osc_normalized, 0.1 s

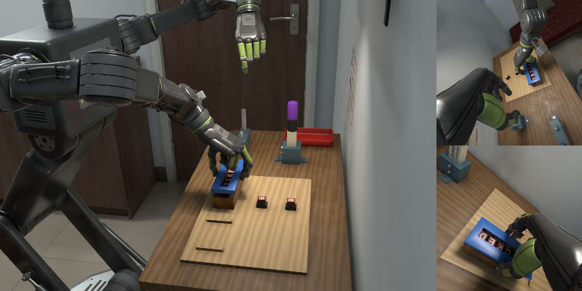R 448 14 69, -1 0 -100, 99 16 0, 54, tips 15 11 124, 24 80 125, 6 80 125, -10 43 56, -22 42 51. L 427 217 283, 0 1 -100, -34 94 1, 20, tips 15 -22 124, 15 -71 125, 7 -43 74, -10 -40 66, -21 -39 60. Base. Camera 807 -883 625, -35 82 -44, 93 37 -5

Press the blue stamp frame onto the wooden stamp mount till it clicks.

[-0.001, 0.000, -0.006, 0.003, -0.005, 0.001, 0.19, 0.000, 0.000, 0.000, 0.000, 0.000, 0.000, 0.000, 0.000, 0.000, 0.000, 0.000, 0.000, 0.000, 0.000, 0.000, 0.000, 0.000, 0.000, 0.000, 0.000, 0.000, 0.59, 0.000, 0.000, 0.000, 0.000, 0.000, 0.000, 0.000, 0.000, 0.000, 0.000, 0.000, 0.000, 0.000, 0.000, 0.000, 0.000, 0.000, 0.000]
